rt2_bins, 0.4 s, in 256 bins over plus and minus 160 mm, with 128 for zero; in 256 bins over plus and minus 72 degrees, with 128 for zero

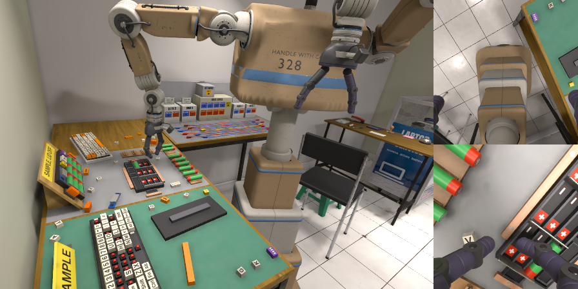R -51 -507 58, 0 -1 -100, 86 -50 0, 21, tips 0 -20 146, 0 19 147. L 283 -26 380, 0 0 -100, 0 -100 0, 126, tips 0 75 146, 0 -74 147. Base. Camera 827 -379 482, -91 14 -38, 10 99 11

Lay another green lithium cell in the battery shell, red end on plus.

0 107 184 127 128 128 201 212 128 128 128 128 128 128 128 128 128 128 128 128 0 128 128 128 128 128 128 128 128 128
